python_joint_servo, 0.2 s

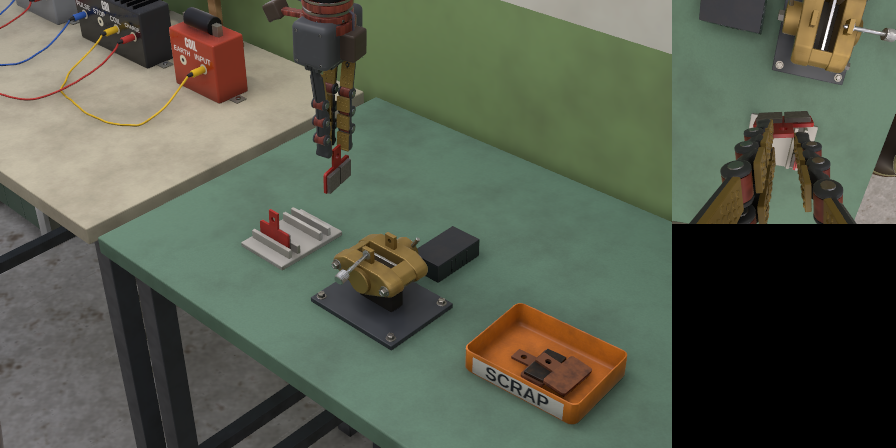R joints 0 26 22 75 2 59 54, 693 9 1049, -2 3 -100, -82 -58 0, 17. Torso joints 264. Camera 230 -1146 1752, 31 77 -56, 92 -40 -4
arm.servo_j([0.000, 0.446, 0.386, 1.303, 0.036, 1.022, 0.936])
arm.gripper.move(0.017)
torso.move(0.264)

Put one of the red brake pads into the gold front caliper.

arm.servo_j([0.039, 0.448, 0.386, 1.299, 0.036, 1.007, 1.300])
arm.gripper.move(0.000)
